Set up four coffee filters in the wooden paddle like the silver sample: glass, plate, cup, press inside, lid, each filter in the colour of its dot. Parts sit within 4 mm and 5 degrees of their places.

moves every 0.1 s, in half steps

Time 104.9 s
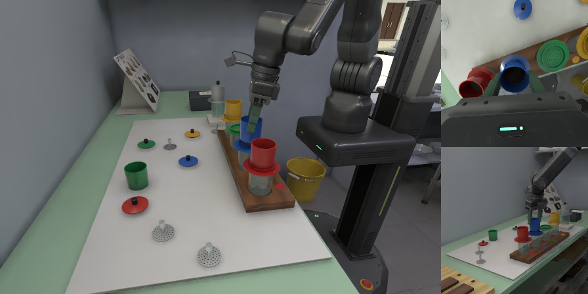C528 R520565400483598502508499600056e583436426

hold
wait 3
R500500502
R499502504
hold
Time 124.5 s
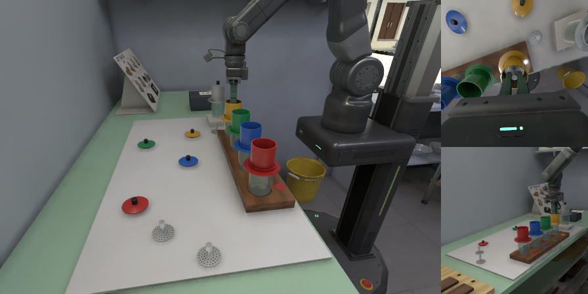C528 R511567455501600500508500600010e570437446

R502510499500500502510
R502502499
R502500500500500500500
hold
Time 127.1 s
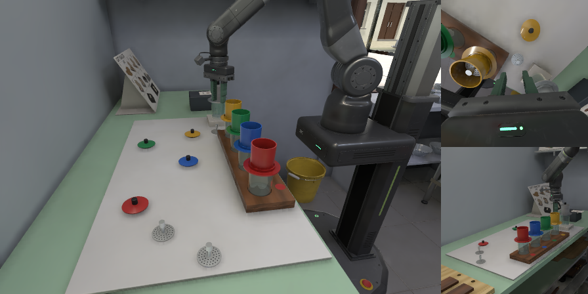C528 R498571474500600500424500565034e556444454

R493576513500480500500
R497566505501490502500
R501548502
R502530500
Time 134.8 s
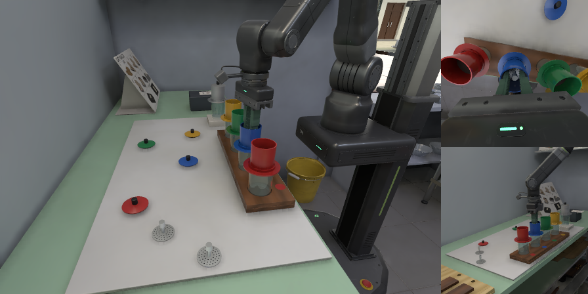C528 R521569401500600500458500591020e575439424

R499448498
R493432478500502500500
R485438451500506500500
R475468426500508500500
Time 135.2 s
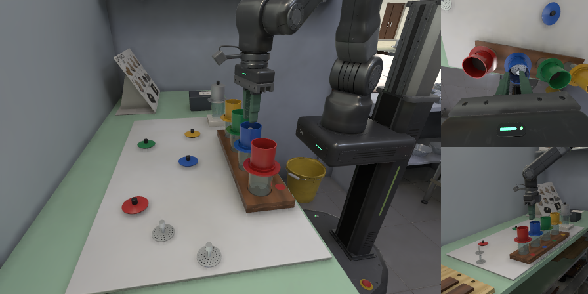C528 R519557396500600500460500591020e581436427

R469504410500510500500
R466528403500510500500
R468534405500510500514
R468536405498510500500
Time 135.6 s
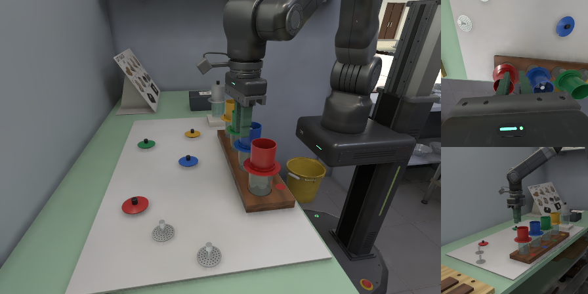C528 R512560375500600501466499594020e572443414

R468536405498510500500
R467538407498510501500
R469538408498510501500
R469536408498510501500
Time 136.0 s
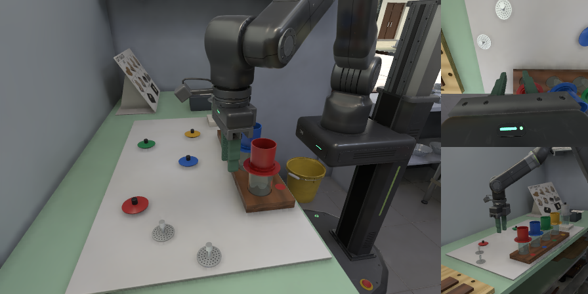C528 R505569355500600501474499596034e564454399

R469536408498510500500
R470542412498510500500
R473548419500508502500
R479550437500506502500
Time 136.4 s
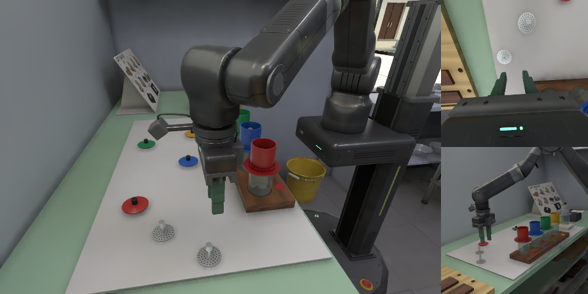C528 R498578335500600501480499598034e558469385

R486550457498504501500
R491540477
R498528491498502500500
R500512498
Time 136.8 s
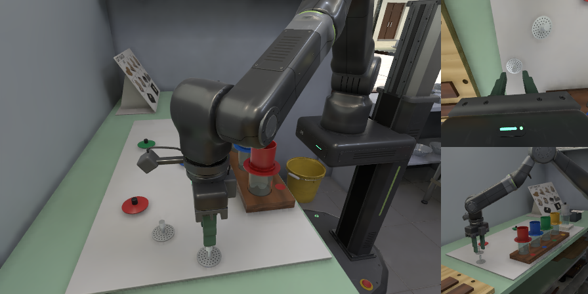C528 R496587329500600500483500599034e554477379

R501504502
hold
hold
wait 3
R501496502
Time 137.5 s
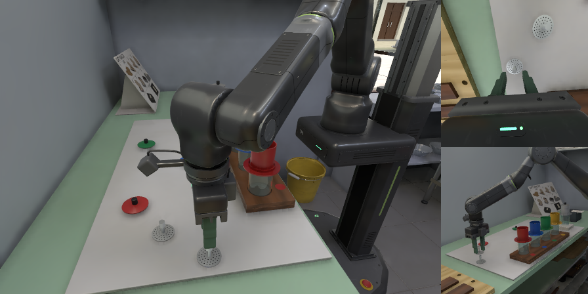C528 R496588329500600500483500599034e554477379

hold
hold
hold
R503520503
R504538501
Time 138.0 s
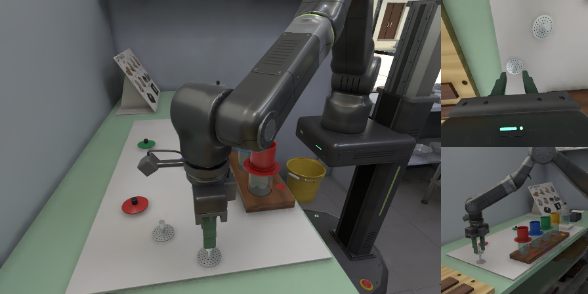C528 R496589329500600500483500599034e554478379

R504542501502498500500
R501530502
R501516502
R501504502
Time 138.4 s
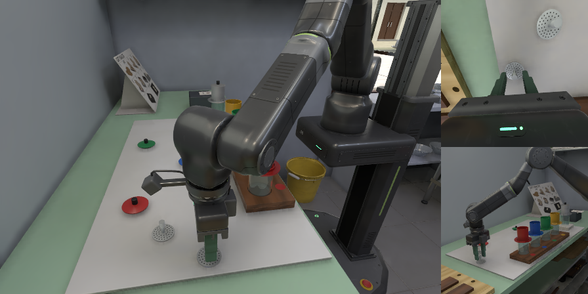C528 R496597329500600501482499598034e553482377

hold
R501498502500500500473
hold
hold
hold
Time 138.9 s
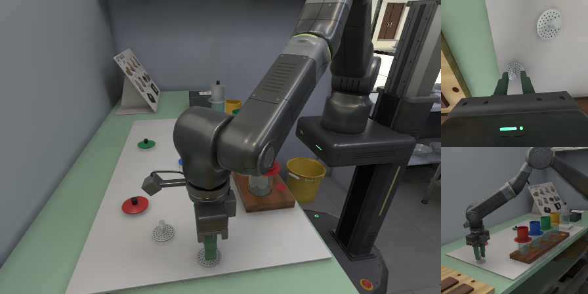C528 R496597329500600501482499598015e553482377

hold
hold
hold
R501498502498500501496
hold
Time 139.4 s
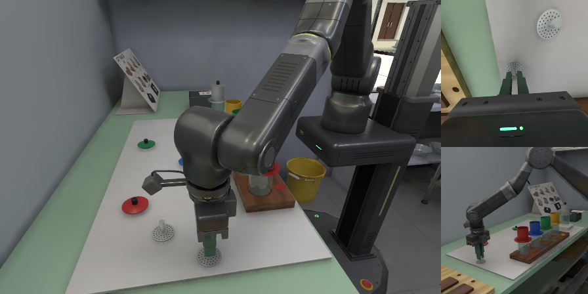C528 R496597329500600500482500598010e553482377

R501498502500500500504
hold
hold
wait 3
R503472503500500500490
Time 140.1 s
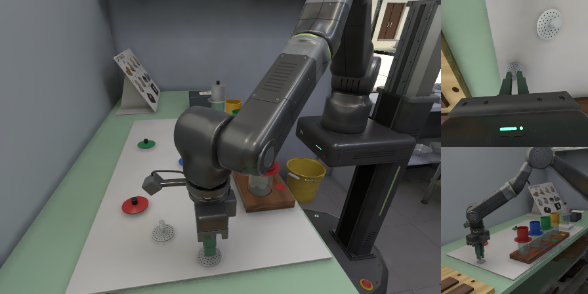C528 R496597329500600500482500598011e553482377

R504442507
R513416522
R524408537
R536408552
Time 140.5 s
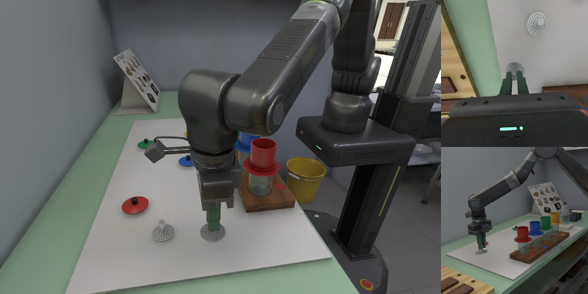C528 R499581333500600500482500598010e557471383

R544418564
R550428574
R553436579
R552438581
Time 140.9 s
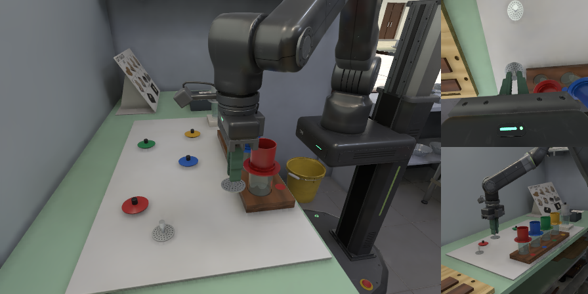C528 R509566347499600500482500598010e567454397

R552440581
R553444583
R554450581
R548468574
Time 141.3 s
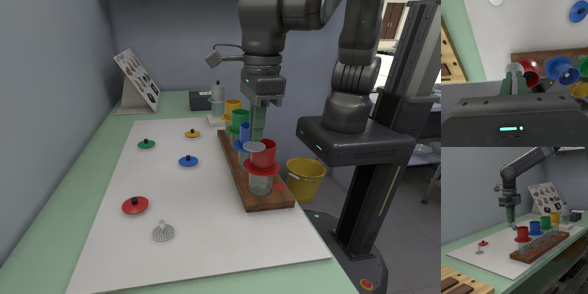C528 R520554365500600500482500598010e579441413

R540488562
R525508539
R512518519
R502516507
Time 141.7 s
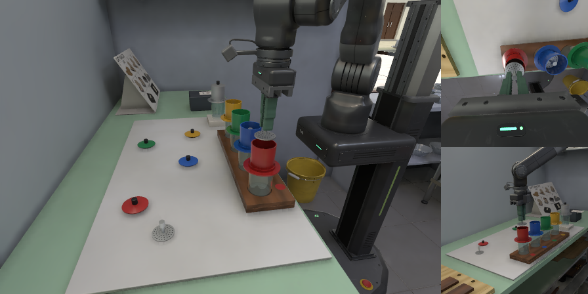C528 R526554374500600500482500598010e583438419

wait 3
R502498500
hold
R501498502
hold
hold
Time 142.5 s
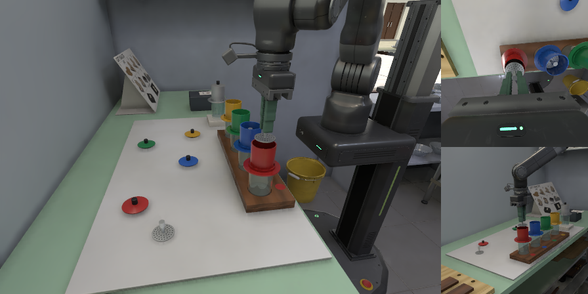C528 R526555374500600500482500598010e583438418

hold
R500508502
R498520501
R498538501
R500550502
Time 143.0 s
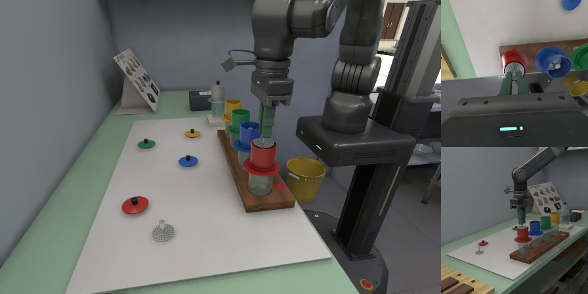C528 R525560374500600501482499598010e580440416

R502550500
R501540502
R501524502
R501510502500500500510
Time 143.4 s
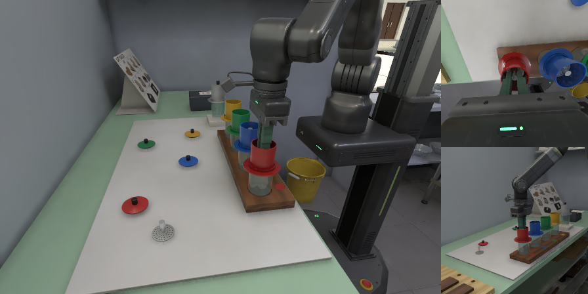C528 R525569374500600501482499598010e577442411

hold
R501500502
hold
hold
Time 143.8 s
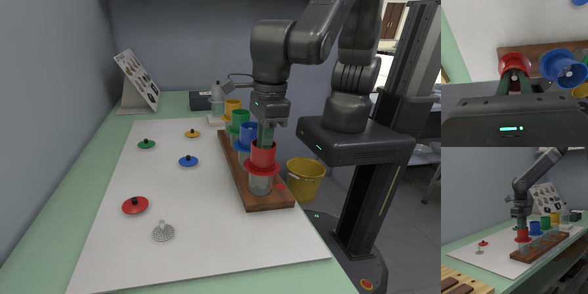C528 R525569374500600501482499598020e576443411

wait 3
R501476502
R498452500
R476444488498500501500
R451456473
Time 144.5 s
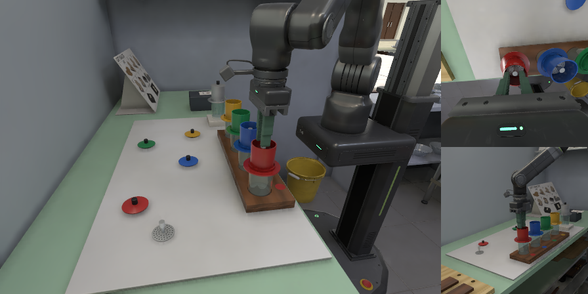C528 R523561373500600500482500598020e579441414

R431488462
R420518455
R418536455
R420540455500500500514
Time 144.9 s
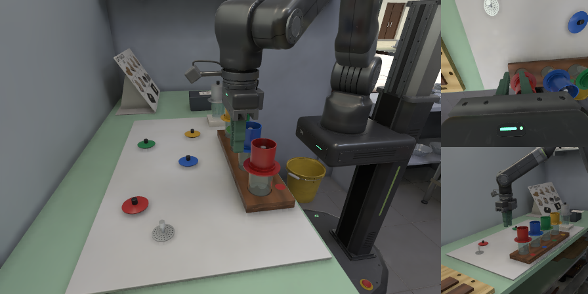C528 R507563363500600500482500598020e568448406

R420540457
R420540457
R420542457
R422542456
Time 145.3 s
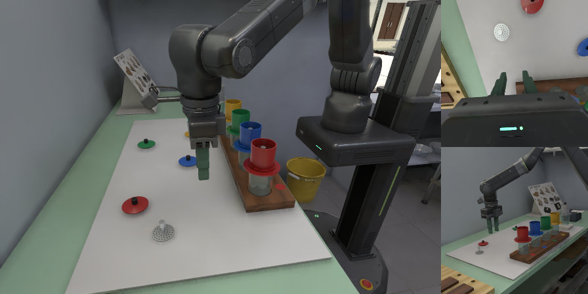C528 R490572353500600501482500598034e554462396

R426544457
R431544462
R444544470
R458542477
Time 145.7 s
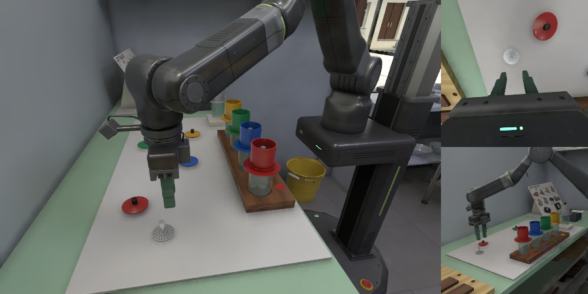C528 R475582345500600501482500598034e543478388

R476534488
R489524495
R498510500
hold
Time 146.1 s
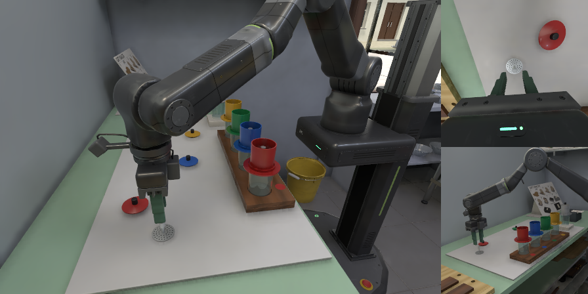C528 R471588343500600500482500598034e540484386

hold
hold
hold
R501518502500502500500
R501538502
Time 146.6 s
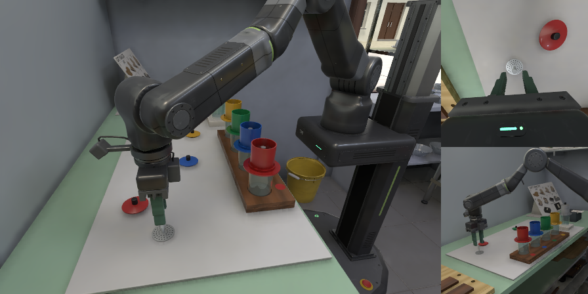C528 R471591343500600500483500599034e540485386

R501542502
R501532502
R501516502
hold
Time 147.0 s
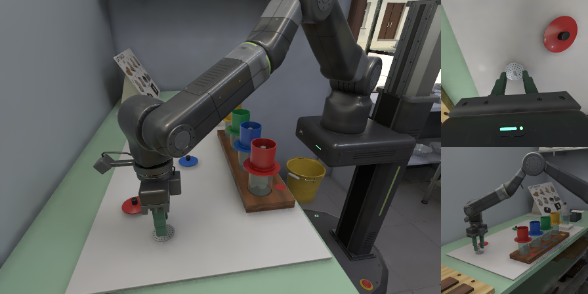C528 R471597343500600500483500599034e538489384

hold
R501498502498500500473
hold
hold
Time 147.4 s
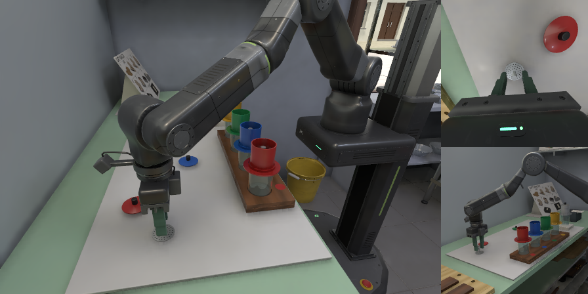C528 R471597343500600500483500599022e538489384

hold
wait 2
R502498500500500500496
hold
R501498502500500500504
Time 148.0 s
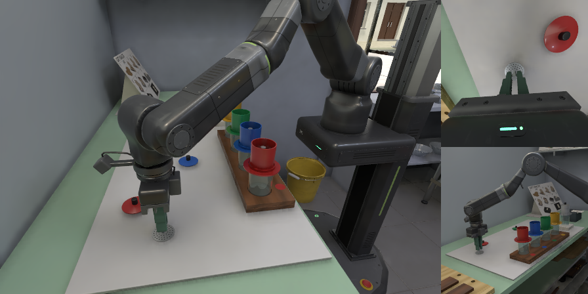C528 R471597343500600500483500599010e538489384

hold
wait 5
R502470500500500502490
R504444507
R518430533500500500500
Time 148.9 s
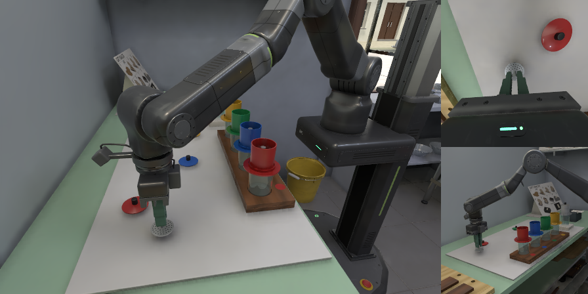C528 R471591343499600499483500599010e540485386

R532434562
R542440580
R548450588
R550458591
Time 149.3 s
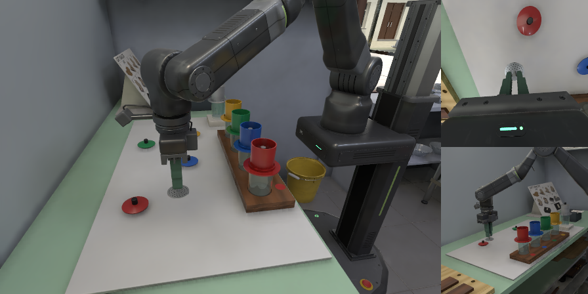C528 R479579358500600499483501599010e547468396

R549460593
R551458595
R551458593
R549460593
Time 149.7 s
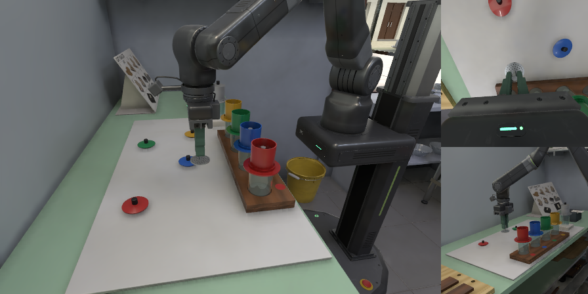C528 R490570378500600499483501599010e556453409

R549460593
R551458595
R551458593
R549460593
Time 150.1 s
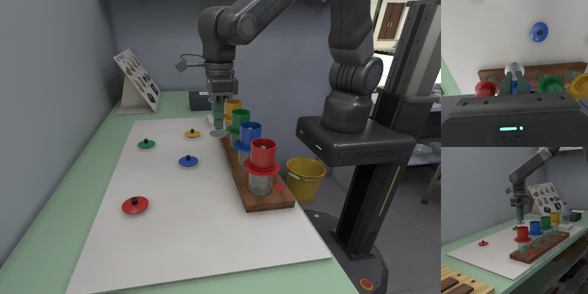C528 R500562398500600499483501599010e567442423

R549460593
R549462593
R548466590
R542478579
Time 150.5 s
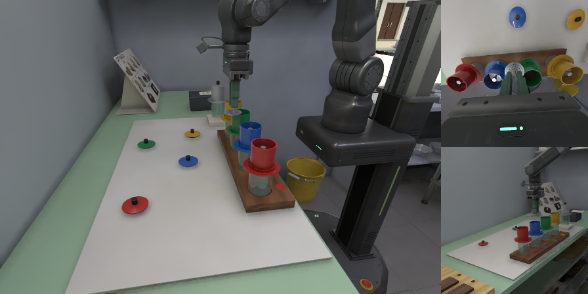C528 R511554418500600499483501599010e579435435

R536490564
R522504543
R511514523
R506512510
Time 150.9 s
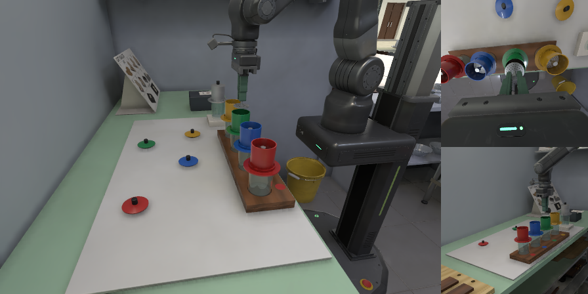C528 R516554428500600499483501599010e584434440

R501504502
hold
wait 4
R500500500
hold
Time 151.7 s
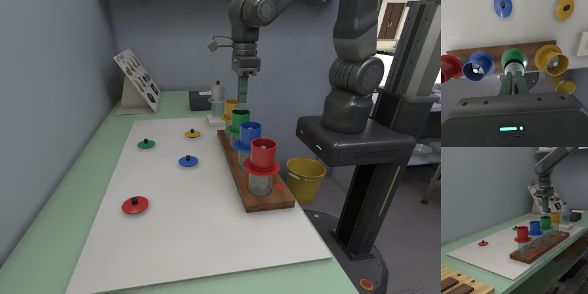C528 R516555428500600500483500599010e583434440

hold
hold
R500508498
R500520498
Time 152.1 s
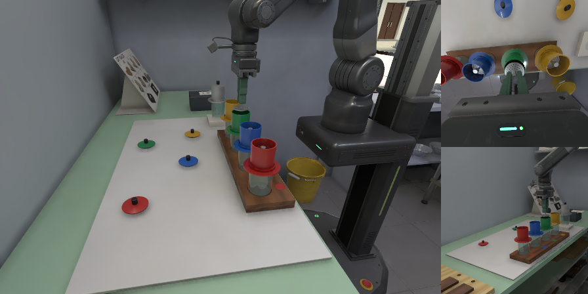C528 R516556428500600500483500599010e583434439

R500538500
R501550502
R502550500
R502542500
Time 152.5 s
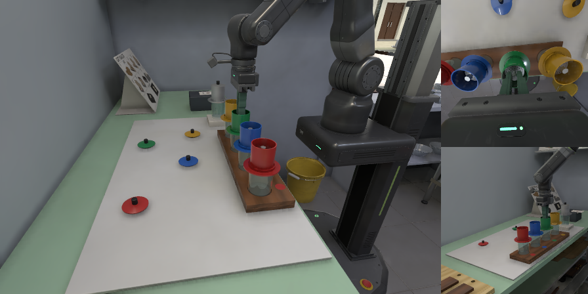C528 R516567428500600500483500599010e575436436

R502526500
R502510500500500500510
hold
hold
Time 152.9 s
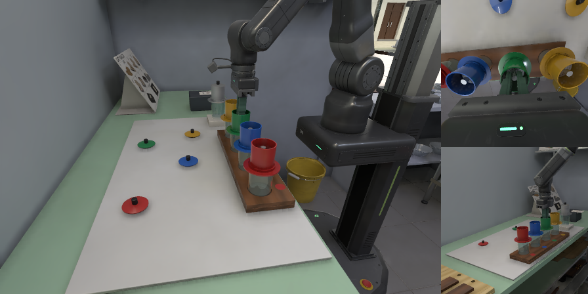C528 R516569428500600500483500599019e573437435

hold
hold
hold
R500472502
R497448505
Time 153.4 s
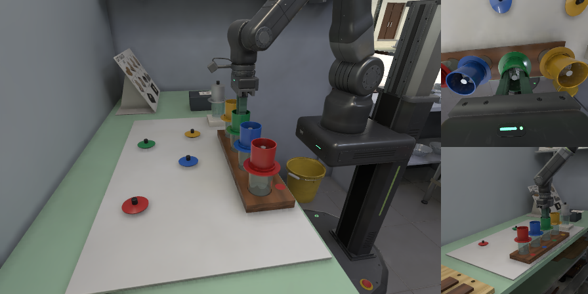C528 R516567428501600500483500599020e574437436

R475446525
R451464548
R431496563
R425524568500500500516
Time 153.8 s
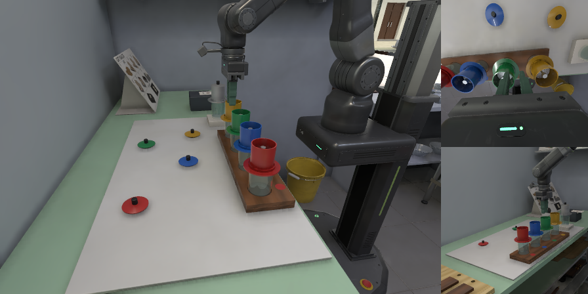C528 R506560436500600499483501599020e573437440

R425540570
R425544570
R425546570
R425546568
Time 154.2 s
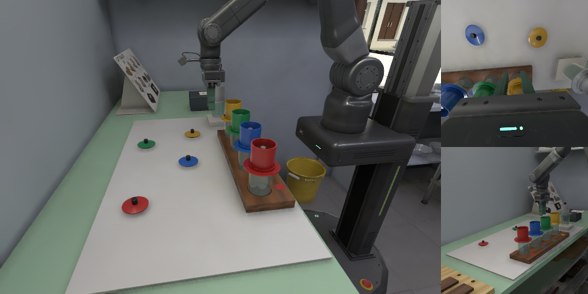C528 R490569451501600499483501599036e555445444

R430550565
R436554560501498502500
R449556549
R465554534
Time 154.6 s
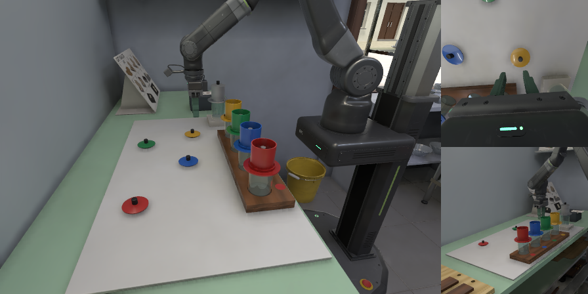C528 R476580464500600499482501598036e539455449

R481544518
R492532506
R500516502
hold
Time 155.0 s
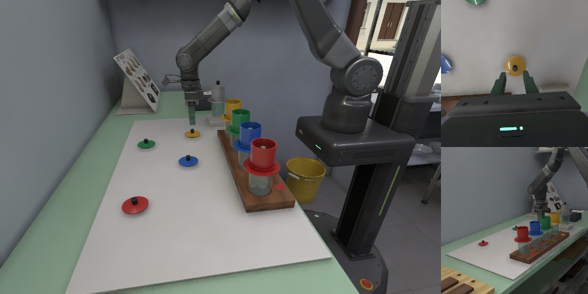C528 R473588467500600500482500598036e533460451

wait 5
R502498499
hold
R502498499
R502498499
hold
R502500499
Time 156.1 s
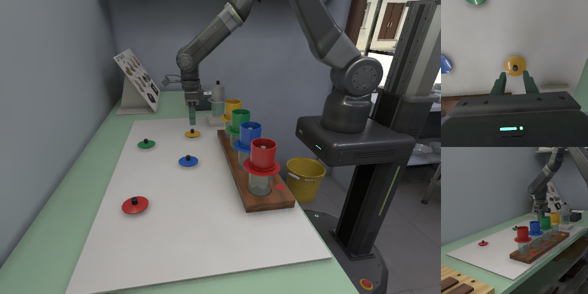C528 R473588467500600500482500598036e533460450

R500512500
R500526502502502500500
R500536502
R502538500
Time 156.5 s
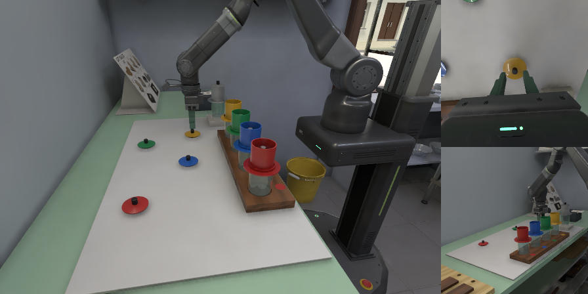C528 R473593467500600501483499599036e530463450

R502530500
R502522500
hold
R502502499
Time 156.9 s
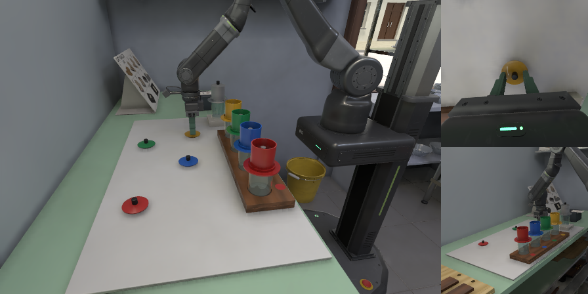C528 R473598467500600501483499599036e528466450

R502498499500500500472
hold
hold
hold
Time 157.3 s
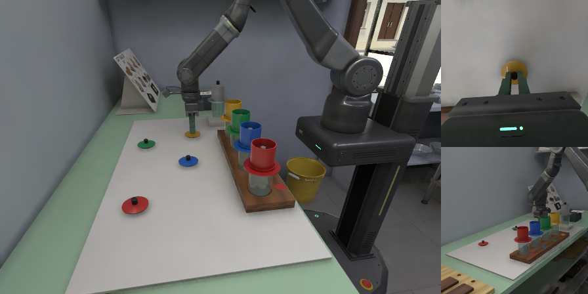C528 R473598467500600501483499599013e528466450

hold
hold
R502500500500500500495
R502500500500500500504
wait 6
R502476500500500500490
R502448500
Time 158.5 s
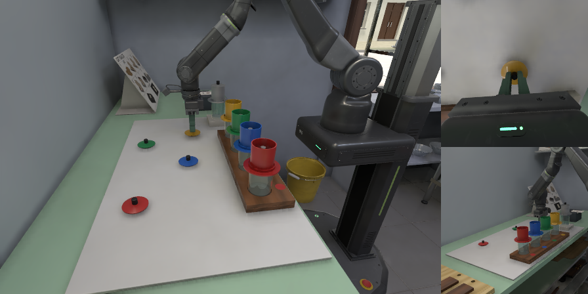C528 R473595467500600500483500599012e528465450

R502420499
R507406498
R518400494
R532402489
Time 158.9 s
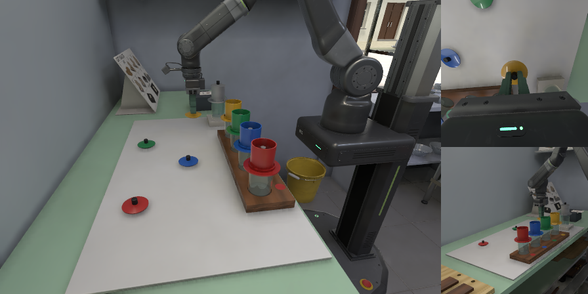C528 R475575466500600500483500599012e540455450

R549410483
R565422479
R578438476
R587452474
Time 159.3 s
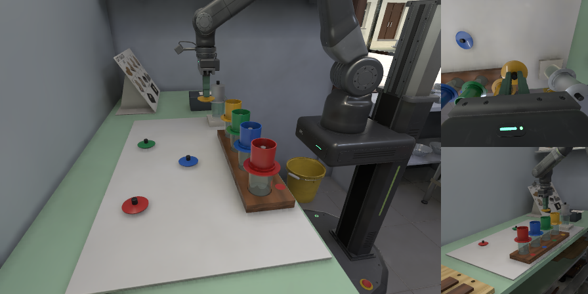C528 R490560462500600500483499599012e557443448

R590462471
R590468471
R578480476
R564494481
